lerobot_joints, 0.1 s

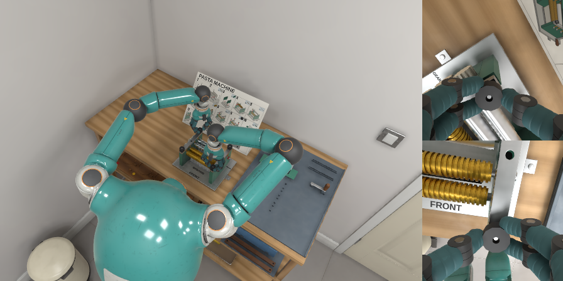R joints 126 62 -103 124 -70 68 -6, 364 -121 147, 1 0 -100, -10 -100 0, 13, tips 0 -15 145, 12 15 147, -12 16 146. L joints 112 26 -86 58 -74 87 2, 558 -3 147, 0 0 -100, 62 -79 0, 14, tips 0 15 145, 12 -16 146, -12 -16 146. Torso joints 470. Base. Camera -371 -264 1249, 62 13 -78, 29 -96 6
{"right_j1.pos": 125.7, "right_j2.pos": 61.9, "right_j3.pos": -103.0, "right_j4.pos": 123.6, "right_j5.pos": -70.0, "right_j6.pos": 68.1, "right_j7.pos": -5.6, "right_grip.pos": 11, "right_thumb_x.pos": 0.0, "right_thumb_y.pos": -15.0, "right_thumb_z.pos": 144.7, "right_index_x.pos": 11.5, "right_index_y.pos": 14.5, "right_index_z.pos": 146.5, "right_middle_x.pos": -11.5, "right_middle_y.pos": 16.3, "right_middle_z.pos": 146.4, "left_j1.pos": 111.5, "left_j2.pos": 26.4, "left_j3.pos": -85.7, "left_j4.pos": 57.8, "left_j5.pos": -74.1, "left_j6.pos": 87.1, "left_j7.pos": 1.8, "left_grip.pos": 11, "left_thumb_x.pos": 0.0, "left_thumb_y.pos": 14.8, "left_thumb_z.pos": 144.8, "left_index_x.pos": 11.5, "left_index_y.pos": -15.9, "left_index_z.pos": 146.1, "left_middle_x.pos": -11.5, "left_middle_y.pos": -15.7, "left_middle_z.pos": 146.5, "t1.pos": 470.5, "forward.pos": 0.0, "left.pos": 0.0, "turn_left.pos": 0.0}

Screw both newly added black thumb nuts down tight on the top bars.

{"right_j1.pos": 127.9, "right_j2.pos": 61.2, "right_j3.pos": -106.2, "right_j4.pos": 123.3, "right_j5.pos": -68.6, "right_j6.pos": 65.5, "right_j7.pos": 20.7, "right_grip.pos": 0, "right_thumb_x.pos": 0.0, "right_thumb_y.pos": 8.4, "right_thumb_z.pos": 132.9, "right_index_x.pos": 11.5, "right_index_y.pos": -5.7, "right_index_z.pos": 137.5, "right_middle_x.pos": -11.5, "right_middle_y.pos": -4.8, "right_middle_z.pos": 137.5, "left_j1.pos": 110.2, "left_j2.pos": 26.5, "left_j3.pos": -83.8, "left_j4.pos": 58.7, "left_j5.pos": -76.0, "left_j6.pos": 87.4, "left_j7.pos": -25.8, "left_grip.pos": 0, "left_thumb_x.pos": 0.0, "left_thumb_y.pos": -9.8, "left_thumb_z.pos": 131.9, "left_index_x.pos": 11.5, "left_index_y.pos": 3.9, "left_index_z.pos": 137.3, "left_middle_x.pos": -11.5, "left_middle_y.pos": 5.2, "left_middle_z.pos": 137.5, "t1.pos": 471.8, "forward.pos": 0.0, "left.pos": 0.1, "turn_left.pos": 0.0}
